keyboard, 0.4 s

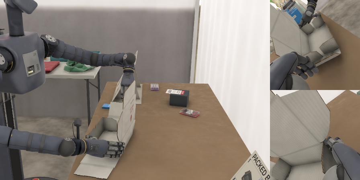R -124 666 1227, 19 29 94, 96 12 -23, 96, tips 15 -36 106, 21 130 107, 4 130 108, -12 131 104, -30 124 85. L -51 596 1596, 0 100 -1, 8 1 100, 46, tips 15 -16 125, 21 -77 125, 4 -77 126, -12 -77 122, -28 -80 110. Base. Camera 1516, 0 33 94, 100 -1 0

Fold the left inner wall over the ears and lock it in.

L> a4 f32 s32 e6 x1
